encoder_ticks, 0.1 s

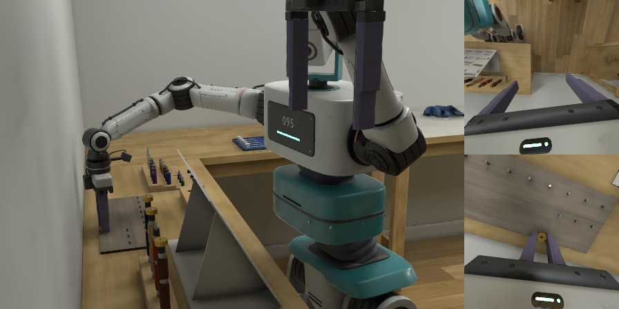R joints 100 60 -121 77 100 -70 15, 496 -456 23, 0 0 -100, 2 100 0, 24. L joints 150 4 112 46 29 115 128, 383 485 508, 0 0 -100, 0 100 0, 128. Torso joints 388. Base. Camera 770 1033 635, -41 -87 -27, -90 43 -2
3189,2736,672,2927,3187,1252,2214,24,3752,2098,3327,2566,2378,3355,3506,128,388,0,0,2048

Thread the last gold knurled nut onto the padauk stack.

3212,2745,681,2943,3183,1225,2211,0,3753,2097,3327,2567,2378,3355,3506,128,388,0,0,2048
